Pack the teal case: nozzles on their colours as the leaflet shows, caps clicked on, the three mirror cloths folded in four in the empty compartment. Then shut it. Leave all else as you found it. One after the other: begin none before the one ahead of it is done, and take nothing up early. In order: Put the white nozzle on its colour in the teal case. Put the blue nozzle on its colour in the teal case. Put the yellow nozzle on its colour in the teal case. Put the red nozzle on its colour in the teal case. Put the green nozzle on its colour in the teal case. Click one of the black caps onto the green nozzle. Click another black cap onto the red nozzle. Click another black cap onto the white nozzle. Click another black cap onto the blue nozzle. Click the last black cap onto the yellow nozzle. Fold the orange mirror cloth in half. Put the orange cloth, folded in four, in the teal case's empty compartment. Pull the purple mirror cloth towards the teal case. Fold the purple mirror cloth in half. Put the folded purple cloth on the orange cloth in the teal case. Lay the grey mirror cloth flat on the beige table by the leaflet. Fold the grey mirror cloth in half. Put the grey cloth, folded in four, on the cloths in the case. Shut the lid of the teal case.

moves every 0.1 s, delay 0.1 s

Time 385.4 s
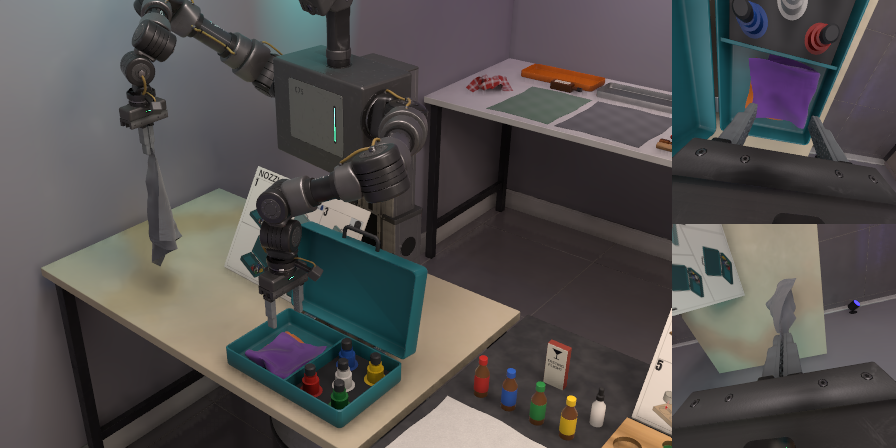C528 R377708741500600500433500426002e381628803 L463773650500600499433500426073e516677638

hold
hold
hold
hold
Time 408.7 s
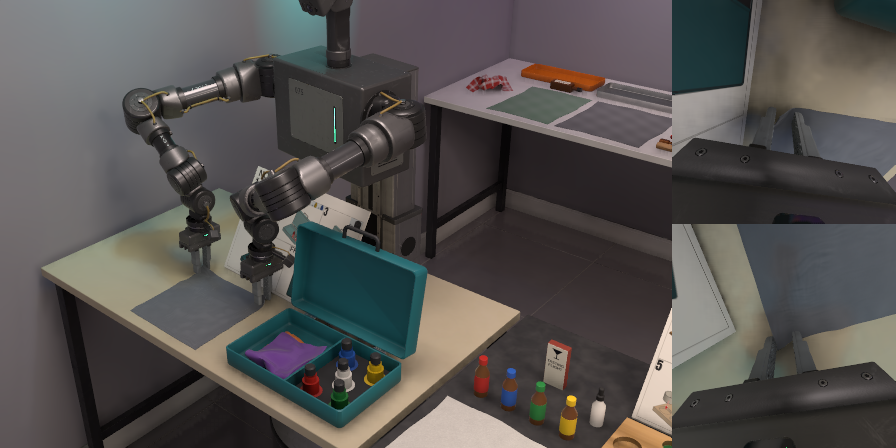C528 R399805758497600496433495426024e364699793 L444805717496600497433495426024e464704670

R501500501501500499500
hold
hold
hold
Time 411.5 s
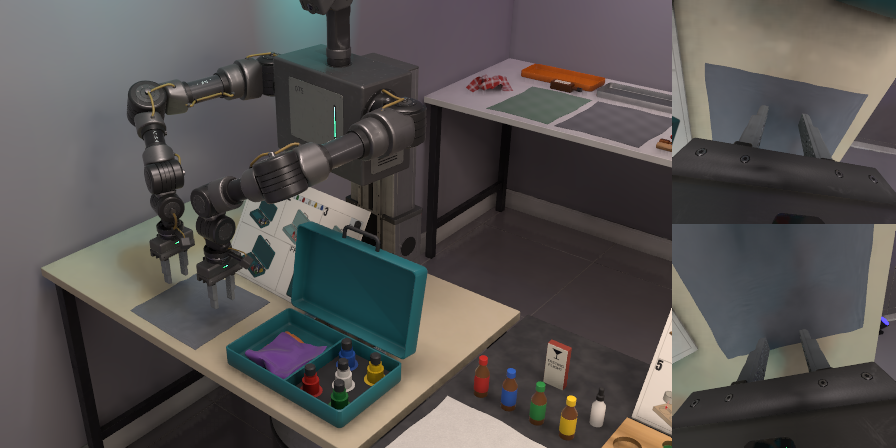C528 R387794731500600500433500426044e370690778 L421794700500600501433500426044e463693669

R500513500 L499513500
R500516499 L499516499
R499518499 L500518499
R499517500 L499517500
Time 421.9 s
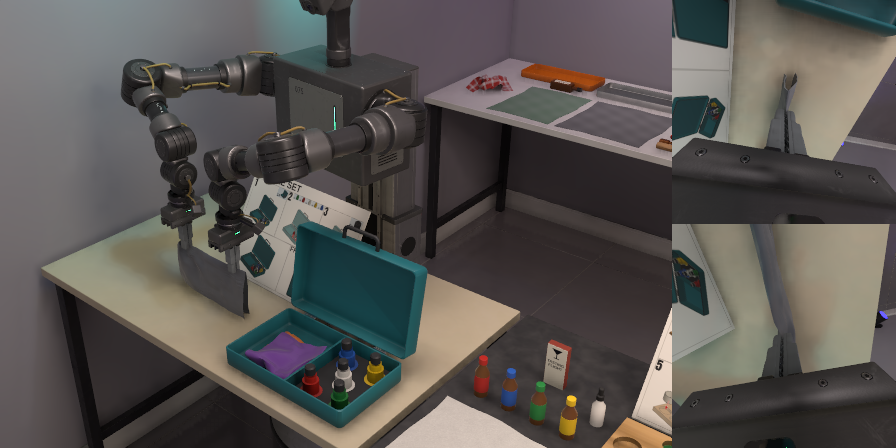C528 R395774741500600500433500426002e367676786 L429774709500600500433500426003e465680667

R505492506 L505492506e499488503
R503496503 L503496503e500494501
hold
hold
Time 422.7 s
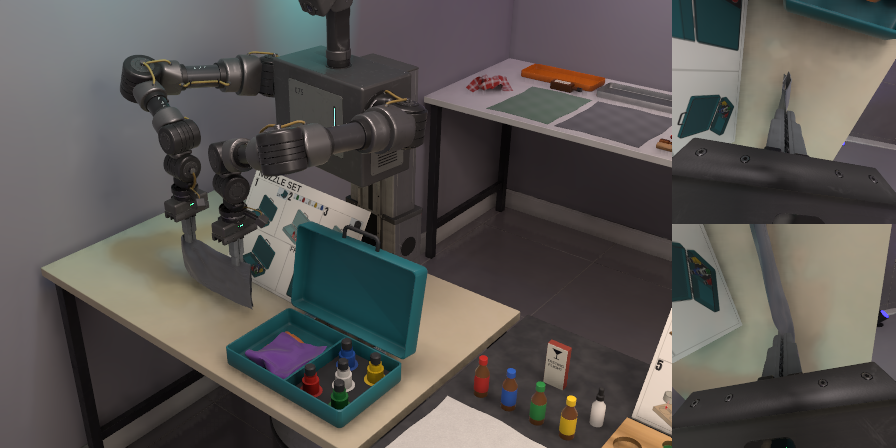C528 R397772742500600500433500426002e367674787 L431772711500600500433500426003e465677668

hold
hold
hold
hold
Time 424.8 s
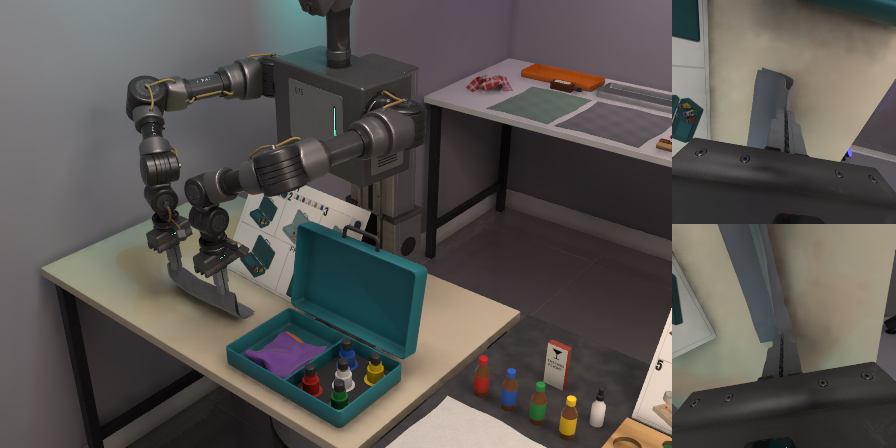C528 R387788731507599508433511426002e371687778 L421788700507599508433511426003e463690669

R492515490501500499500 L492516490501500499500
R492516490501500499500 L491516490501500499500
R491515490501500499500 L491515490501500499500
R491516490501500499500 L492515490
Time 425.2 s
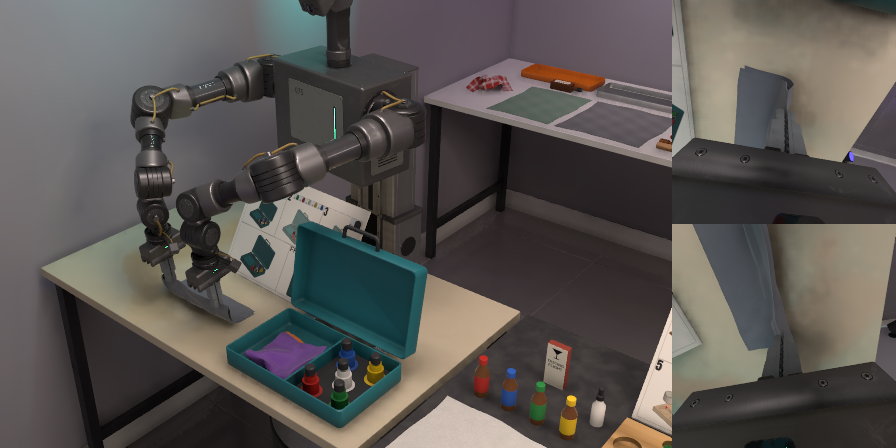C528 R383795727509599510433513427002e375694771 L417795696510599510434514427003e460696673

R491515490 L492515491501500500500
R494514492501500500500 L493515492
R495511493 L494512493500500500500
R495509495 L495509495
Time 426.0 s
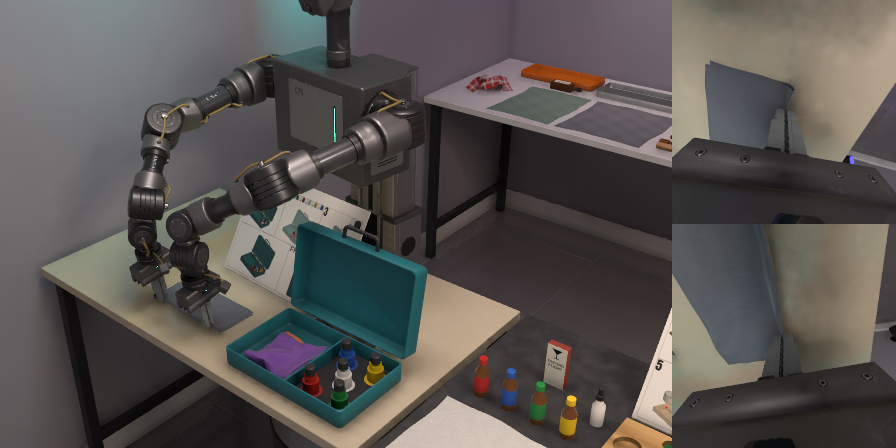C528 R378804721510599511434515427002e382701765 L412804691511599511434515427003e457703679

hold
R499500499500500500520 L499500499499500500520
R498500498499500501500 L498500498498500501500
R499500498498500502500 L498500497498500502500
R498500498497500502500 L498500497498500502500
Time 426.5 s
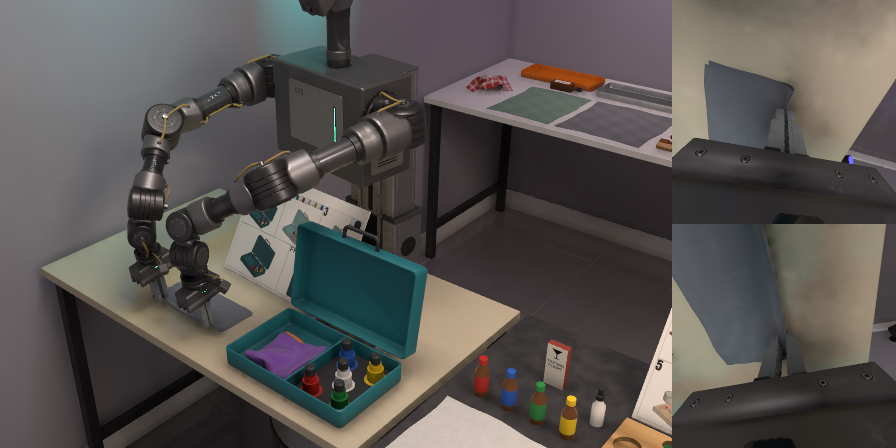C528 R377804721510599510434514427016e382701765 L411804690510599510434514427004e457702679

R498500498498500502500 L499500498498500502500
R498500497498500502500 L498500498498500502500e500494499
R499499497498500502500 L498499498498500502500e499495499
R498499498498500502500 L498499498498500502500
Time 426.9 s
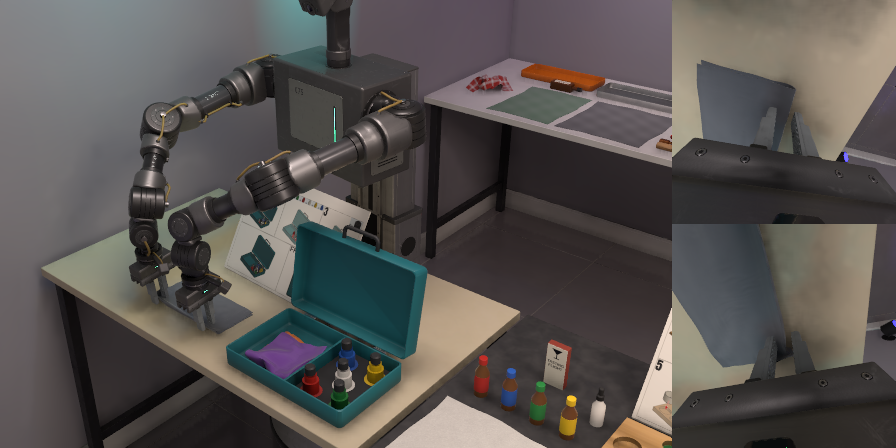C528 R377804720506600507433510426022e381700766 L411804689507600507433510426023e458701678

hold
R500500499499500500500
hold
hold
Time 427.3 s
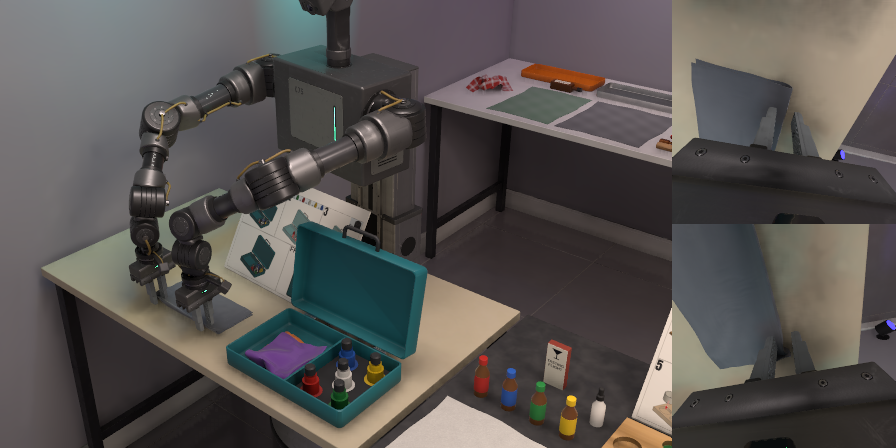C528 R376804719505600505433507426022e380700767 L410804688505600505433507426023e458701678

R498501499 L498500498499500500500
R497501497499500501500 L497501496499500501500
R496502495 L496502496499500501500
R496502495499500501500 L497502495499500501500
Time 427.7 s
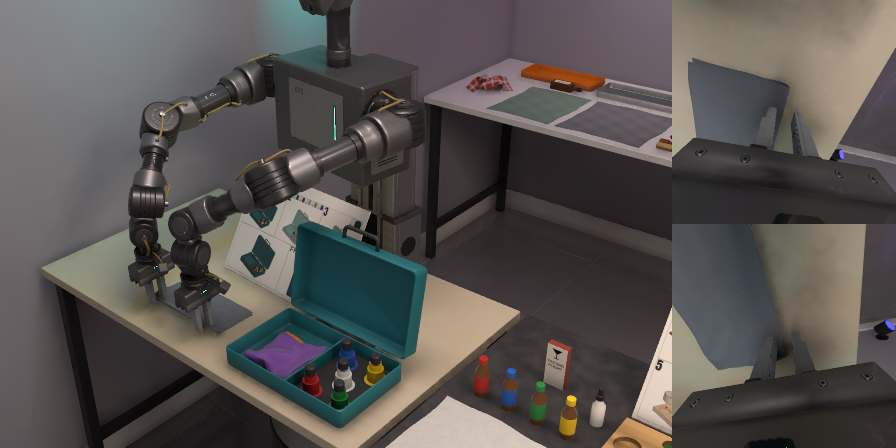C528 R375804719504600504433506426022e380700767 L409804688505600505433506426023e458701678

R497502495499500501500 L497502496499500501500
R497502496499500501500 L497502496498500501500
R498502498499500501500 L498502498
hold
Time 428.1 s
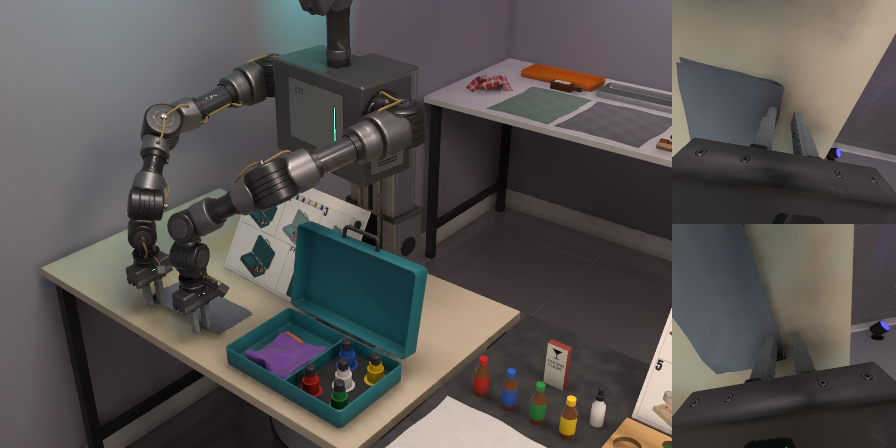C528 R374805717503600503433504426022e381701765 L408805686503600503433504426023e457702679

hold
hold
R500495500 L500491500
R500491501 L500481501500500500524
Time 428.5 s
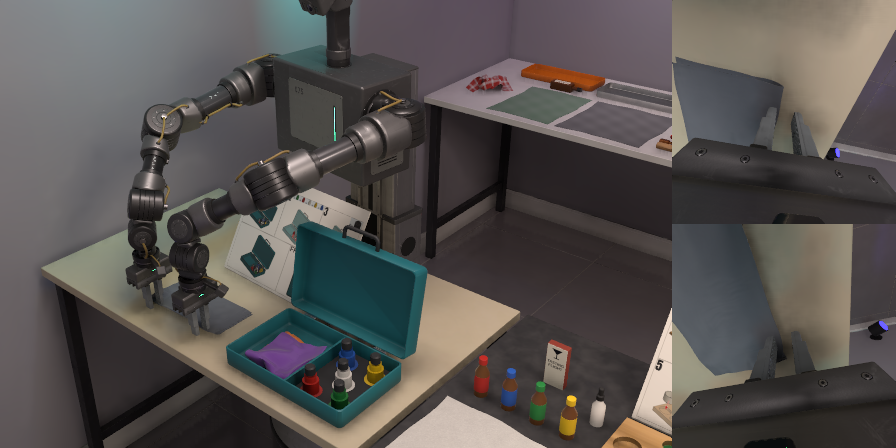C528 R374806717503600503433504426022e381701766 L407805686503600502433504426023e457702679

R500487501 L501474503500502500500
R501486501 L502474507500504500500
R501483502 L502479507500508501500
R500483504500500500518 L502486506500513501500
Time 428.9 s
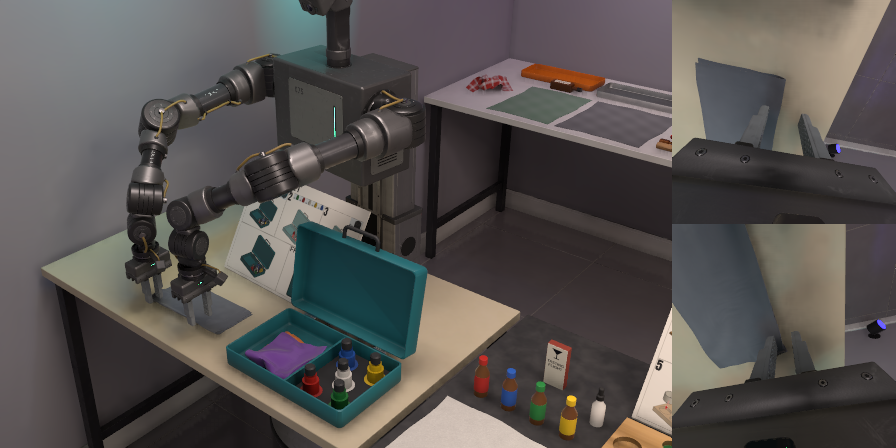C528 R373801717502600502433503426022e380697767 L408796687503600502431503428047e458695676

R498484507 L502491507500516501500
R497485510 L501491508499516501500
R495487512499500500500 L501490510499516500500
R494489514 L501489512499516500500e496486504
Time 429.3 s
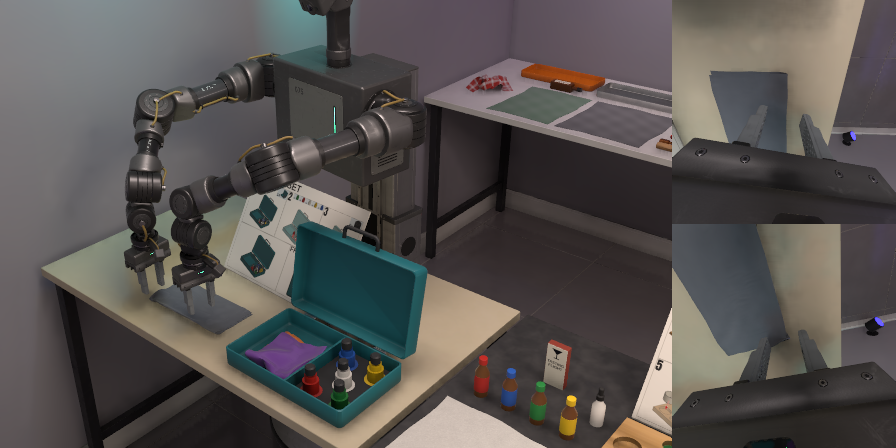C528 R373794720502600502433503426040e376692771 L409791690501600501417502444047e459690675

R495490515 L500491513500515501500e497485504
R495490514500500501500 L499493513500515501500e497490504
R495490514 L499496511500516500500e496493505
R494490514499500501500 L499498509500516500500
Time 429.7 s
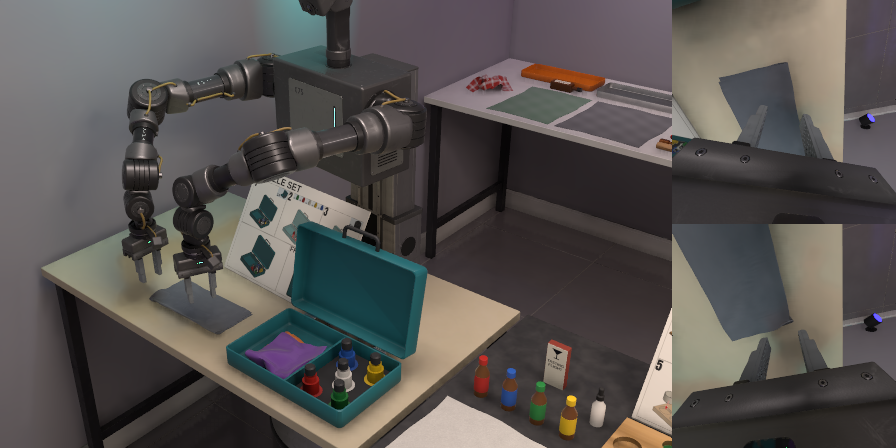C528 R371789726501600501433502426040e371687777 L409787695500600500406500465047e458684677

R494490514 L498500508500516500500
R495490515 L498500508500515500500
R495490515 L498501508500515500500
R495491515 L497502509500516500500
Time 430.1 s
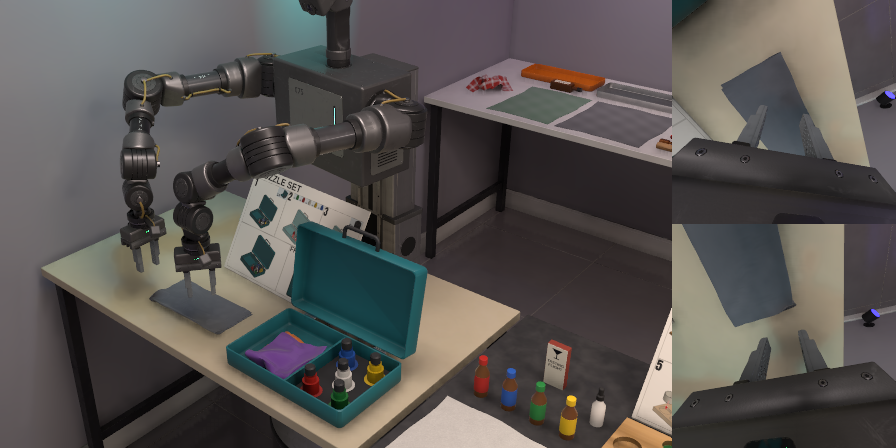C528 R368784733500600500433500426040e366683786 L408787699500600500400500490047e455682680

R495493516e493489515 L497503510500516500500
R495494517499500500500 L497503510500516500500e496505506
R496495517 L496502511500516500500e496506505
R497496517500500500500 L496503511500515501500e497506504
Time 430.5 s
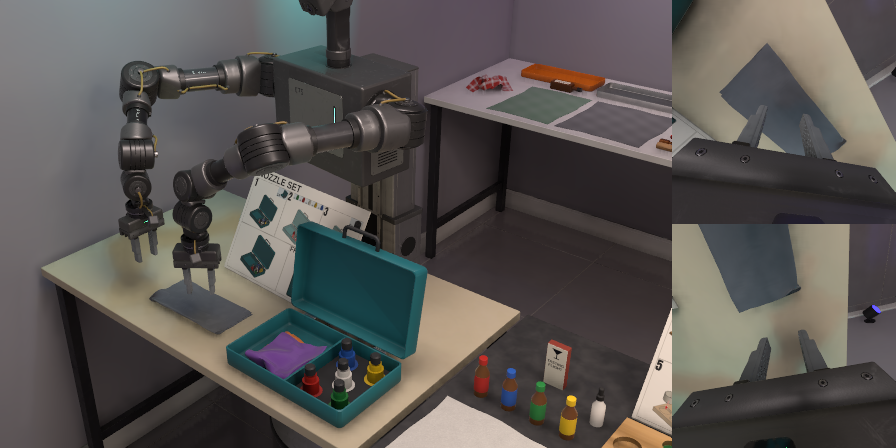C528 R367782739500600500433500426040e364679791 L407788703500600500401501512047e454683683

R497497518 L496503511500515501500e497507504
R496497517 L497503510500516500500e496505506
R496498517 L497503510500516500500e495501508
R497499518 L496503511500515500500e495504508
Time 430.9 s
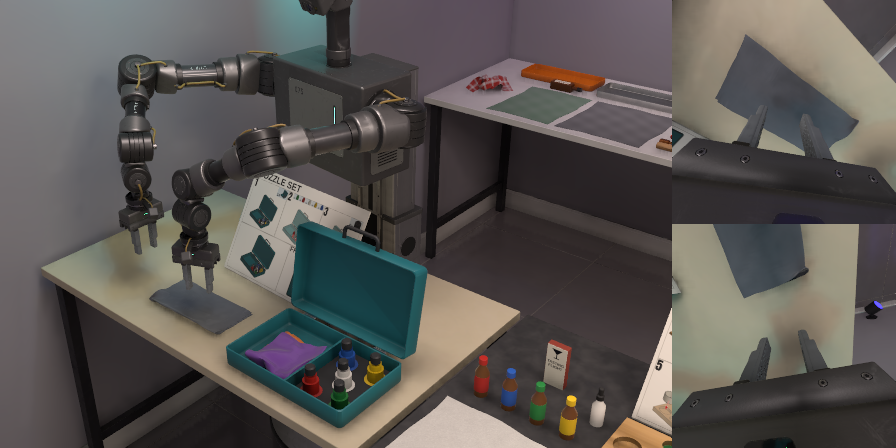C528 R365780746500600499433500426040e361677798 L405789707500600500406500535047e452685685

R497498518 L496502511500515500500e496507506
R496497518 L497503510500516500500e496505507
R497498516 L497503509500514500500e495502508
R497498513 L497502508500512500500e497505506
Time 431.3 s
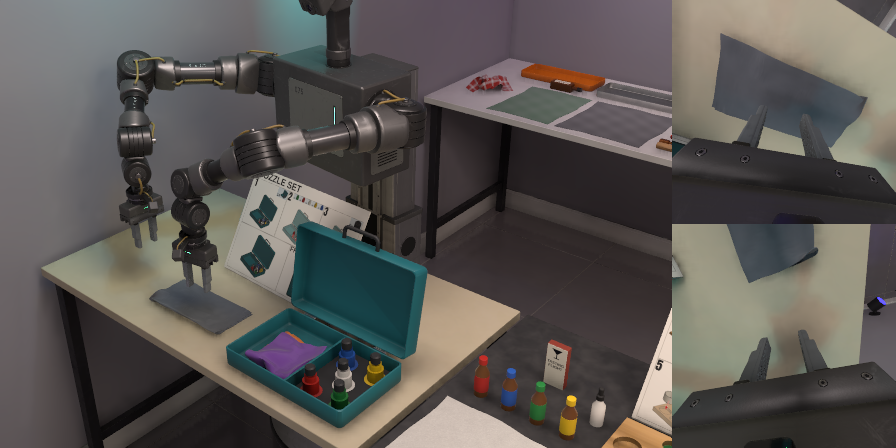C528 R364780754500600499433500426040e359677806 L404790712500600500417500555047e451687689

R499499510 L498502506500509500500e498507503
R499499506 L499501504500506500500e499504502
R500500503 Le499501501
hold
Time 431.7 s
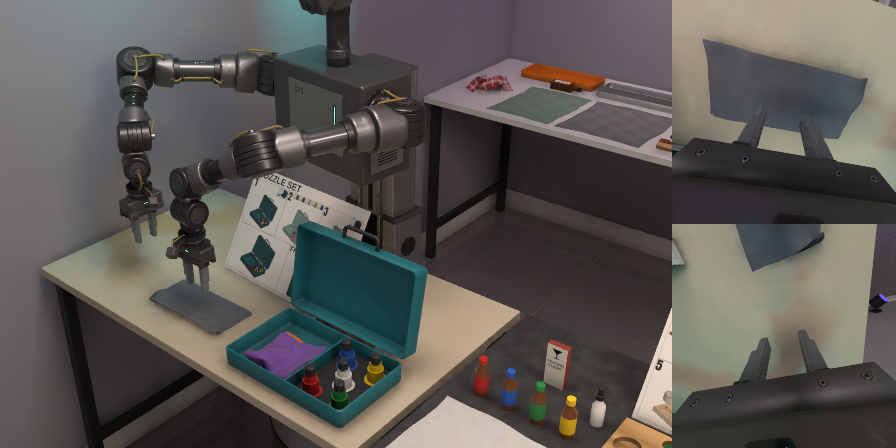C528 R363779758500600499433500426040e359676810 L403791715500600500425500567047e450689691

L500499500
hold
L500501500
L499505500
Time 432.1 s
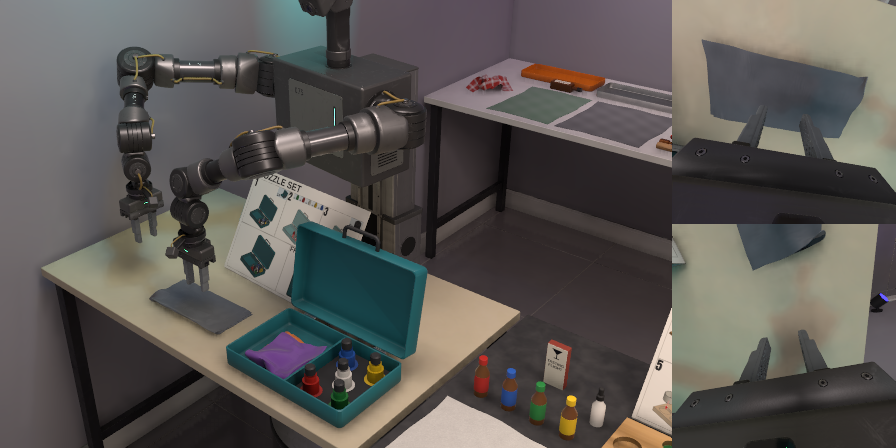C528 R363779759500600500433500426040e359676810 L403791715500600500426500567047e450689691

L499509499
L498515498500499500500
L498520497
L498522497500499500500e500523504
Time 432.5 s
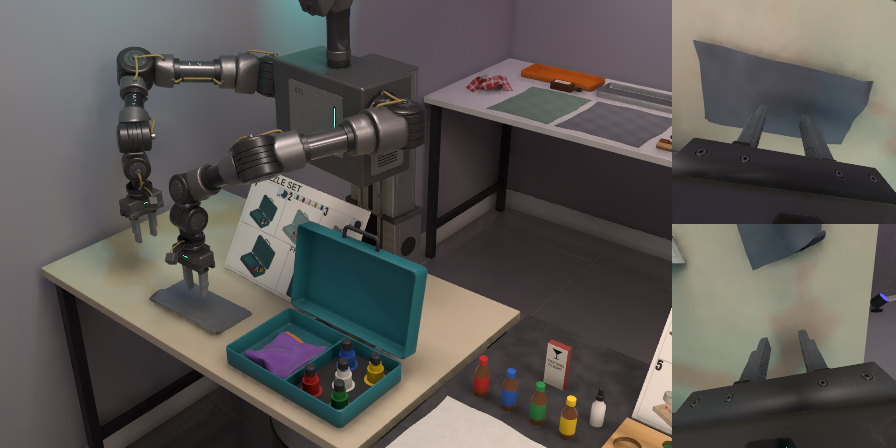C528 R363779759500600500433500426040e359676810 L402796715500600500425500566047e449692692

L497520497500499501500e502523502
L498515498e501517502
L499510498500499500500
hold
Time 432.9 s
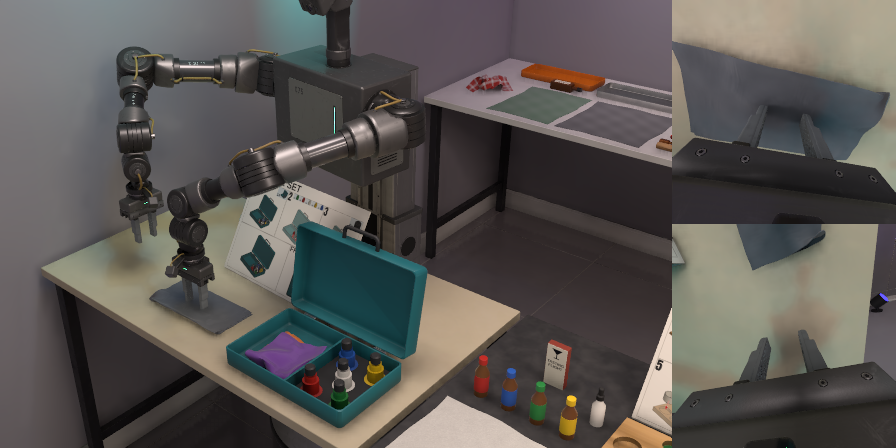C528 R363779759500600500433500426040e359676810 L401804713500600500424500565047e450702694

L500501500
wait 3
L500501500
L500503500
L501503501
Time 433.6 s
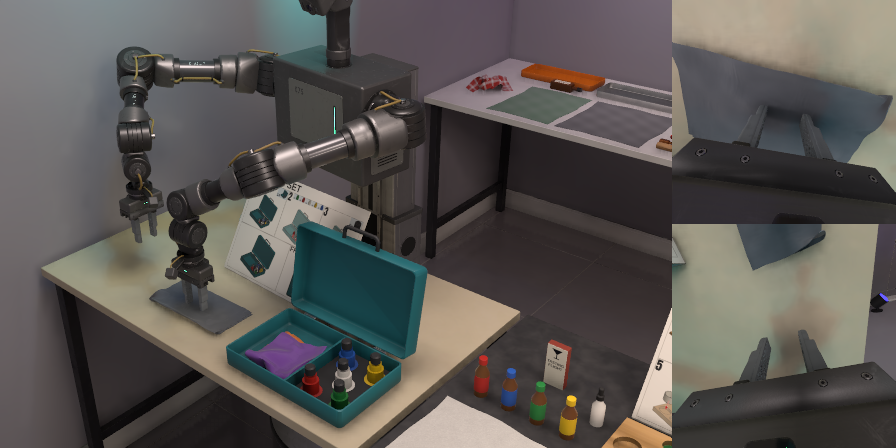C528 R363779759500600500433500426040e359676810 L401805713500600500424500565047e449702694

L501503500
L500503500
L500503500500500500490
L500503500500500500490
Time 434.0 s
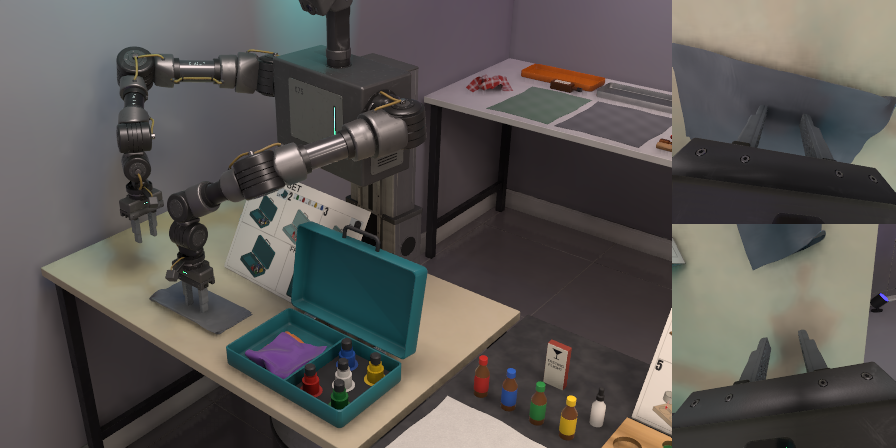C528 R363779759500600500433500426040e359676810 L401806713500600500424500565047e450703694

L500503500500500500490
hold
hold
hold
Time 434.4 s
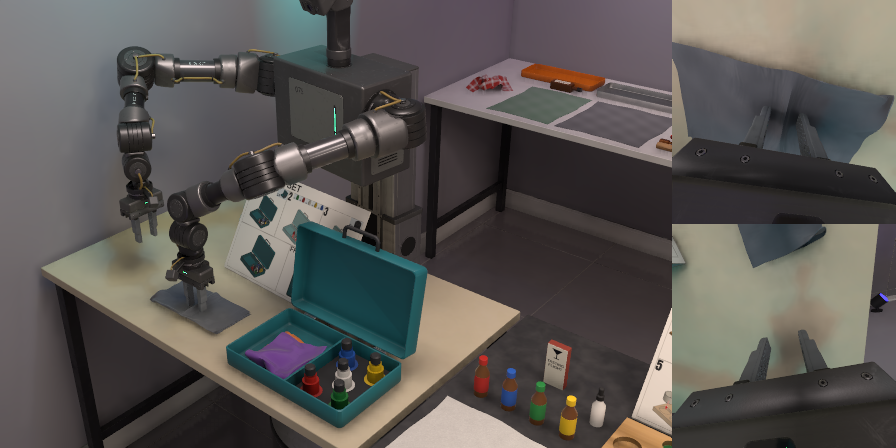C528 R363779759500600500433500426040e359676810 L401806713500600500424500565037e449703694

L501503500500500500494
hold
L500503500500500500494
hold
L501503500500500500492
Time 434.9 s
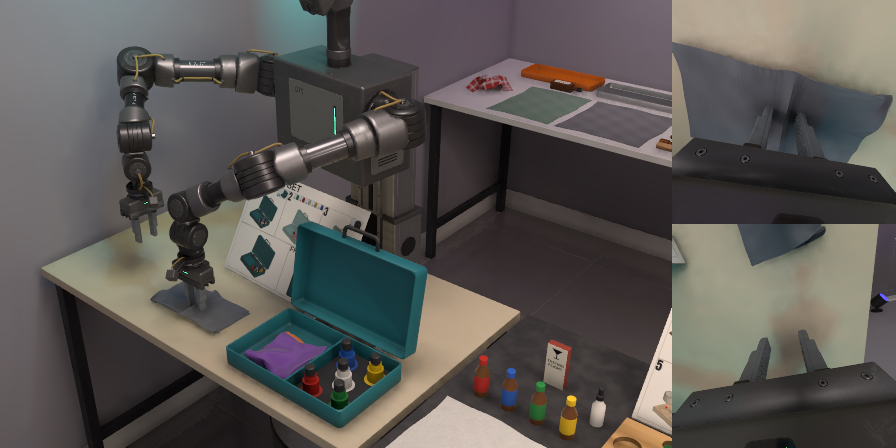C528 R363779759500600500433500426040e359676810 L401806713500600500424500565031e450703694

hold
hold
hold
L500502500500500500493
